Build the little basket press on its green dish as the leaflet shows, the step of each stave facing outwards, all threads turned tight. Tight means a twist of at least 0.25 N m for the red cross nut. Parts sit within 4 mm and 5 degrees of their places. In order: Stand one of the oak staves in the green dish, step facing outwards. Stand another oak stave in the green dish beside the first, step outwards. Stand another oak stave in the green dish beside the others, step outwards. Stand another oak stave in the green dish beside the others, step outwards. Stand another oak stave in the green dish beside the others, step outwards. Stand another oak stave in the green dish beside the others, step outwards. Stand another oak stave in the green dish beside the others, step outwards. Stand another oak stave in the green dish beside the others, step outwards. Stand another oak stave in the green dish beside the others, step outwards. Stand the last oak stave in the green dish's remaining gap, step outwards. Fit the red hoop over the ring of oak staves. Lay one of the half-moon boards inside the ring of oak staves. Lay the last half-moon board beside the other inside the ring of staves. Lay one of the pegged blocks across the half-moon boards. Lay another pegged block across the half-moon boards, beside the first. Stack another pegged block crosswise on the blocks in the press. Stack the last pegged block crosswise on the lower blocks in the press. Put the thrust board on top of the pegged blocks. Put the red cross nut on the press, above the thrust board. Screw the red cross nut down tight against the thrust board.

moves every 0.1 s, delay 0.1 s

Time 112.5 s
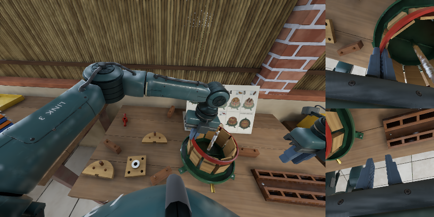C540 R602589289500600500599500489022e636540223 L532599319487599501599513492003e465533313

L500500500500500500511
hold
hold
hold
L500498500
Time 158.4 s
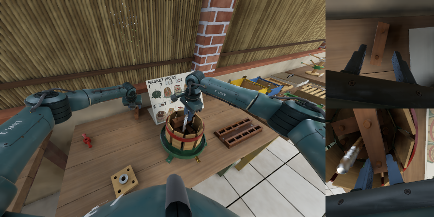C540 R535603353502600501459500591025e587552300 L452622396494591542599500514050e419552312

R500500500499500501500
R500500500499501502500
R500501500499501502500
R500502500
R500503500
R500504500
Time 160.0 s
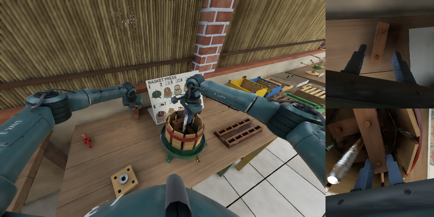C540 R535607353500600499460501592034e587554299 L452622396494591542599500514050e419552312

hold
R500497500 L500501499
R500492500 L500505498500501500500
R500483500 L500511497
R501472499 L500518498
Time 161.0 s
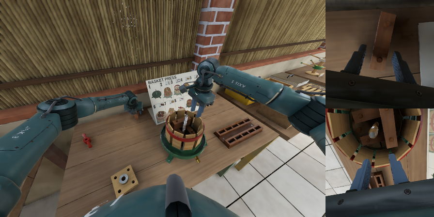C540 R546588343500600500460500592035e601547293 L453635395494591542599500513050e422559311

R545498460 L500503500500500500460
R547500459 L500501500500500500460
R547501459 L500500500500500500460
R547500459
R548500458500500499500 L500500500
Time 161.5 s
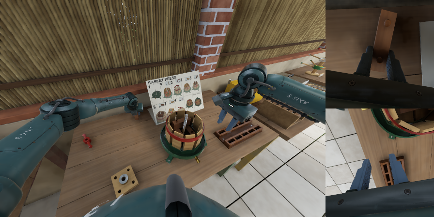C540 R571588321500600500460500592035e624548270 L453637396494591542599500513025e422560311

R544500461
R539501465
R530501474 L500497500
R520501483 L500491500
R510500491 L501480498500501500500
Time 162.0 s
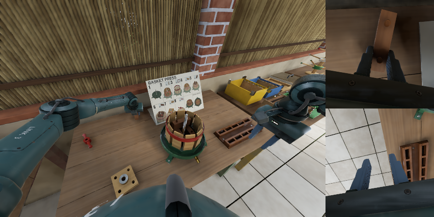C540 R590588304500600500460500592035e634545245 L453635395494591542599500513025e421559311

R504500497 L503468495500502500500
L510457486500506500500e479474497
L520450473500513500500e473470493
L529447461500519500500e473470491
L538446453500523500500e477472491
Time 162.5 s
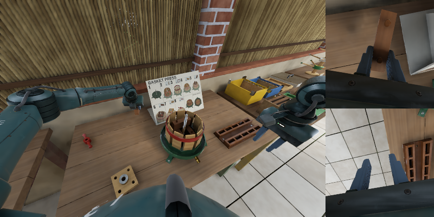C540 R591588303500600500460500592035e634545244 L461611384502590543600500495025e409545308

L544447449499525500500e485475492
L548446450499526500500e493475495
L550449452500526500500e503476500
L553452454500527500500e512477504
L555459456499527500500
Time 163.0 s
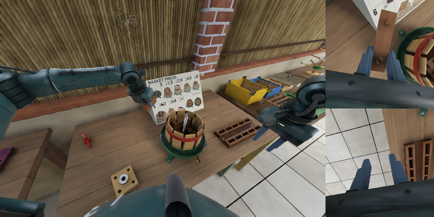C540 R591588303500600500460500592035e634545244 L487583358521590537586501449025e407531307

L557471458499527500500
L559482462500527500500
L559492465500526499500
L554502470499522499500e537501512
L544510477500518499500e532503509
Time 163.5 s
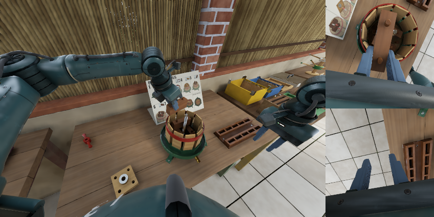C540 R591588303500600500460500592035e634545244 L518575338536591522553500415025e425528313

L530519485500513499500
L515528493500507500500
L506529497
L502522499
L500512500
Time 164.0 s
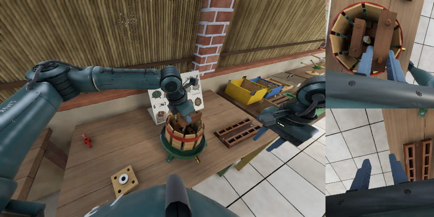C540 R591588303500600500460500592035e634545244 L527587334538591518541500409025e432535315

hold
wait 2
L500500500
hold
L500503500
L501508500
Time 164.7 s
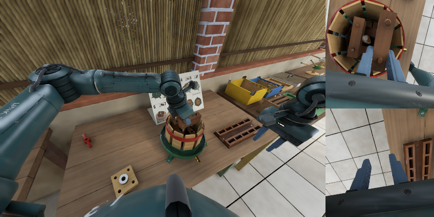C540 R591588303500600500460500592035e634545244 L527589334538591518541500409025e432536316

L501516500
L500522500
L500525500500500499500
L500524500
L500518500e500507500
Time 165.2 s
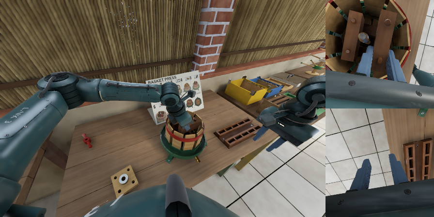C540 R591588303500600500460500592035e634545244 L527600334539590518541500409025e432542316

L500510500e500502500
L500504500
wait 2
L500500500
L500501500
L500503500
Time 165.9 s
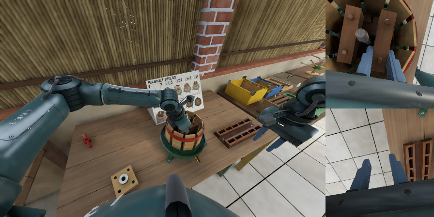C540 R591588303500600500460500592035e634545244 L527604334539590518541500409025e432543316

L500504500
L500505500
L500505500
L500505500
L500505500
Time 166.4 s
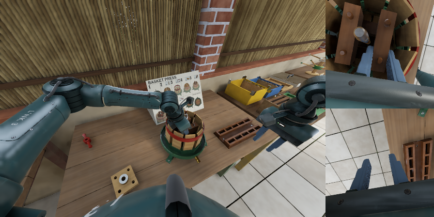C540 R591588303500600500460500592035e634545244 L527606334539590518541500409025e433544316

L500505500
hold
hold
hold
L500500500500500500510
hold
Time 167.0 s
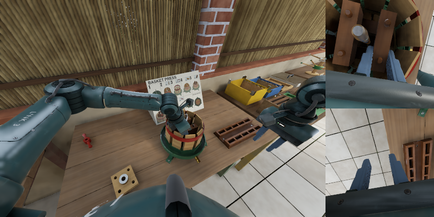C540 R591588303500600500460500592035e634545244 L527608334539590518541500409025e433545316

hold
hold
L500497500
L500491500
L500481500
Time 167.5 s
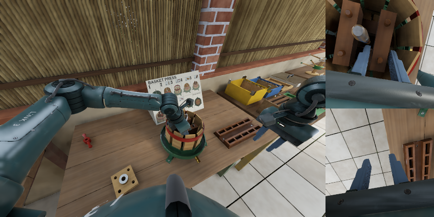C540 R591588303500600500460500592035e634545244 L527607334539590518541500409035e432544316

L500470500
L500463500
L500462500
R496500499500498500540 L497468500499499501500
R489500499500496500540 L492478499499497501500e496485498
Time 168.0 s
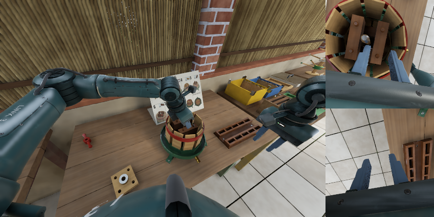C540 R591588303500600500460500592035e634545244 L527589334539590518542500409035e431535315

R477500498500491500540 L480489498499493502500e487487496
R462499496500485500540e493502525 L465497496498487504500e478491494
R448500495500481500540e488503536 L451500495497481505500e468492490
R439502494500477501540e481506547 L440501493495476506500e461491486
R435507493500475501536e474509552 L434501492494474506500e458493482
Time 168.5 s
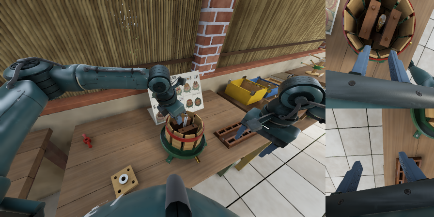C540 R571588302501600500438500578079e629547261 L509585332528593522562500422035e417530311

R434512493500475501500 L432501491494474506500e455496478
R435517493500475501500 L433501491493474506500e456497475
R435522493500475501500 L433502490492473505500e459501472
R434525493500475501500 L433501490492473504500e458503467
R433526493500474501500 L433501489492473503500e459506463
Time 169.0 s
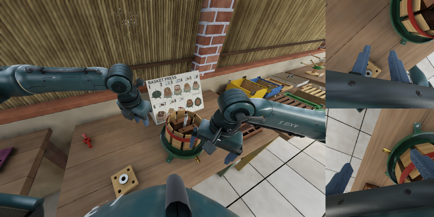C540 R535597298500600500408500540110e604555289 L472585326508598519592499462035e392529296

R435525493500475501500 L434500489491474503500e461508460
R435525493501475501500 L435501489491474502500e465508457
R435526493501475501500 L439503490492475501500
R434526494500475501500 L445504491493477500500
R435526494500475501500 L457505493494482500500
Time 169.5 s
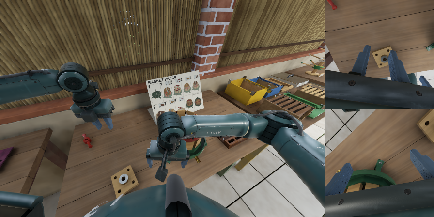C540 R499611295501600500400501492110e569563302 L437586321500600505600499510035e375535273

R435525494501474501500 L472504495496489500500
R438524495501476501500 L485502498498494500500
R444522495500479501500e446508490
R457517497500483501500e459507489
R472511499501489501500e474504491 L501500500
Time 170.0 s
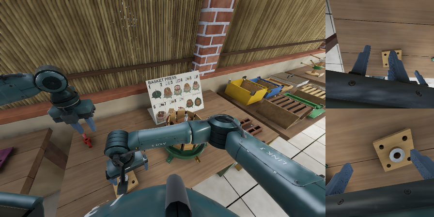C540 R466624291501600499413500450110e538566299 L427587319501600500597499525035e372537267

R485506500501494501500
R495503500500498501500
hold
hold
R500499501
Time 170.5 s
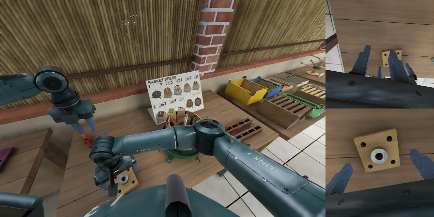C540 R460627291500600500418500443110e534567298 L427588319500600500597500525035e372537267

R499502502
R499506505500501499500
R499512505
R500520503
R500525501
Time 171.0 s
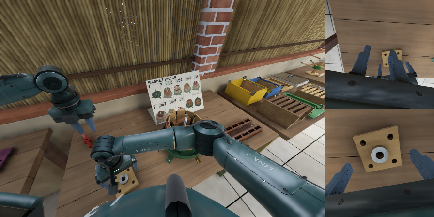C540 R460631293501600500417501444110e534569297 L427588319500600500597500525035e372537267

R500527500
R499522499
R500515500
R500508500500500500460
R500503500500500500460
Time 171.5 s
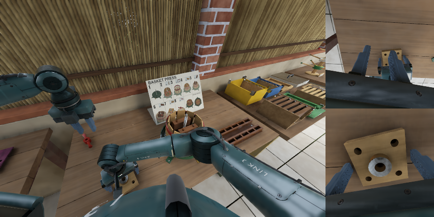C540 R460642293501600500417501444110e533573294 L427588319500600500597500525035e372537267

R500500500500500500460
R500500500500500500460
R500500500500500500490
R500500500500500500490
R500497500500500500490 L497503502500499500529
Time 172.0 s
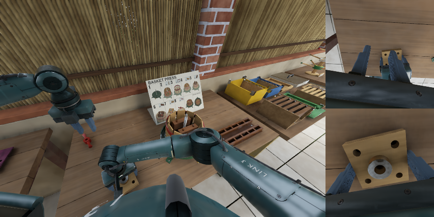C540 R460643293501600500417501444093e533573294 L427588319500600500597500525035e372537267

R500491500 L492507505500497500500
R503481503 L483516511500493500500
R508470506500501500500 L472526519500489500500
R518459513500502500500 L462536525500486500500
R530452521500502500500e532478517 L454544530500483500500
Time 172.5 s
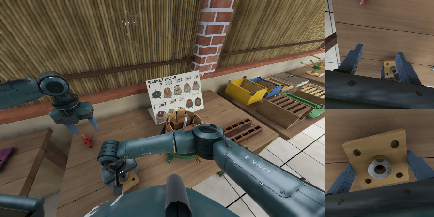C540 R463633295501600500417501445093e538567299 L417597325500600500593500537064e371539265

R541449530500503500500e542478516 L451548532500481500500
R549449536500504499500 L453549532500482500500
R553448538500504499500 L459546527501484501500e507506519
R554448539500504499500 L469541520501488501500e508506517
R554449539500504499500 L480530514501492500500
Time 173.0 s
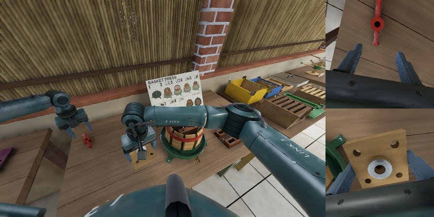C540 R487604312500600500413500450093e564553305 L393622340500600499576500565064e375543273

R554451539500504500500 L491520507501496500500
R554458539500504500500 L497510503
R554468538500504499500e536477492 L500503500
R551482536500503499500e530478491
R545496532501503499500e525488491 L500500500
